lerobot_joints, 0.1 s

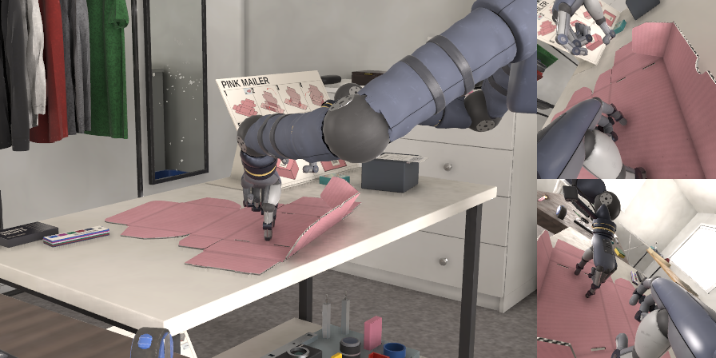R joints 33 31 -41 92 76 -45 -36, 563 -53 98, 18 36 -92, 45 80 40, 28, tips 16 17 107, 16 77 108, 7 43 74, -10 40 66, -22 39 59. L joints 49 36 -67 82 80 -50 -38, 546 108 17, 1 -1 -100, -34 94 -1, 47, tips 15 -3 124, 15 -86 125, 6 -44 72, -10 -41 64, -22 -39 58. Torso joints 718. Base. Camera -44 1423 413, 40 -89 -21, -91 -41 0
{"right_j1.pos": 32.7, "right_j2.pos": 30.8, "right_j3.pos": -41.1, "right_j4.pos": 91.6, "right_j5.pos": 76.0, "right_j6.pos": -45.3, "right_j7.pos": -36.3, "right_grip.pos": 30, "right_thumb_x.pos": 16.0, "right_thumb_y.pos": 16.8, "right_thumb_z.pos": 106.9, "right_index_x.pos": 16.2, "right_index_y.pos": 77.1, "right_index_z.pos": 107.5, "right_middle_x.pos": 6.6, "right_middle_y.pos": 43.3, "right_middle_z.pos": 73.9, "right_ring_x.pos": -9.8, "right_ring_y.pos": 40.4, "right_ring_z.pos": 65.9, "right_little_x.pos": -21.5, "right_little_y.pos": 39.5, "right_little_z.pos": 59.3, "left_j1.pos": 48.8, "left_j2.pos": 35.7, "left_j3.pos": -66.8, "left_j4.pos": 81.7, "left_j5.pos": 80.1, "left_j6.pos": -50.4, "left_j7.pos": -37.8, "left_grip.pos": 49, "left_thumb_x.pos": 14.9, "left_thumb_y.pos": -2.8, "left_thumb_z.pos": 123.9, "left_index_x.pos": 15.0, "left_index_y.pos": -86.2, "left_index_z.pos": 125.2, "left_middle_x.pos": 6.3, "left_middle_y.pos": -43.5, "left_middle_z.pos": 72.5, "left_ring_x.pos": -9.6, "left_ring_y.pos": -40.7, "left_ring_z.pos": 64.3, "left_little_x.pos": -21.6, "left_little_y.pos": -39.4, "left_little_z.pos": 58.0, "t1.pos": 718.0, "forward.pos": 0.0, "left.pos": 0.0, "turn_left.pos": 0.0}

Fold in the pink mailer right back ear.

{"right_j1.pos": 38.7, "right_j2.pos": 29.4, "right_j3.pos": -42.0, "right_j4.pos": 82.8, "right_j5.pos": 74.4, "right_j6.pos": -47.8, "right_j7.pos": -39.2, "right_grip.pos": 30, "right_thumb_x.pos": 15.6, "right_thumb_y.pos": 16.9, "right_thumb_z.pos": 107.4, "right_index_x.pos": 15.7, "right_index_y.pos": 76.7, "right_index_z.pos": 107.3, "right_middle_x.pos": 6.6, "right_middle_y.pos": 43.3, "right_middle_z.pos": 74.0, "right_ring_x.pos": -9.8, "right_ring_y.pos": 40.5, "right_ring_z.pos": 65.3, "right_little_x.pos": -20.8, "right_little_y.pos": 39.5, "right_little_z.pos": 58.7, "left_j1.pos": 48.1, "left_j2.pos": 34.7, "left_j3.pos": -67.6, "left_j4.pos": 79.4, "left_j5.pos": 79.6, "left_j6.pos": -50.3, "left_j7.pos": -38.7, "left_grip.pos": 47, "left_thumb_x.pos": 14.9, "left_thumb_y.pos": -6.1, "left_thumb_z.pos": 124.4, "left_index_x.pos": 15.0, "left_index_y.pos": -88.3, "left_index_z.pos": 125.7, "left_middle_x.pos": 6.3, "left_middle_y.pos": -43.6, "left_middle_z.pos": 72.6, "left_ring_x.pos": -9.7, "left_ring_y.pos": -40.9, "left_ring_z.pos": 63.8, "left_little_x.pos": -21.0, "left_little_y.pos": -39.4, "left_little_z.pos": 58.5, "t1.pos": 716.9, "forward.pos": 0.0, "left.pos": 0.0, "turn_left.pos": 0.0}
